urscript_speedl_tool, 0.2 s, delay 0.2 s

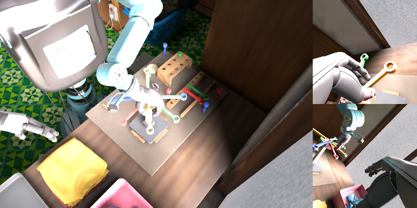R -327 638 285, 34 94 -4, 93 -34 -11, 96, tips 15 -12 123, 21 106 124, 4 106 125. L -12 739 421, 0 100 -1, -100 0 -4, 19, tips 15 -30 124, 21 -64 126, 4 -64 125. Base. Camera 991, 1 85 53, 100 -2 0

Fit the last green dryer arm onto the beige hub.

speedl(in_tool([0.000, 0.000, 0.000, 0.00, 0.00, 0.00]), a=5) # right
rq_move(0) # right
set_thumb([0.000, 0.000, 0.000]) # right
set_index([0.000, 0.000, 0.000]) # right
set_middle([0.000, 0.000, 0.000]) # right
speedl(in_tool([-0.025, -0.025, -0.070, 0.00, 0.00, 0.00]), a=5) # left
rq_move(204) # left
set_thumb([0.000, 0.000, 0.000]) # left
set_index([0.000, 0.000, 0.000]) # left
set_middle([0.000, 0.000, 0.000]) # left
set_base([0.000, 0.000, 0.00])
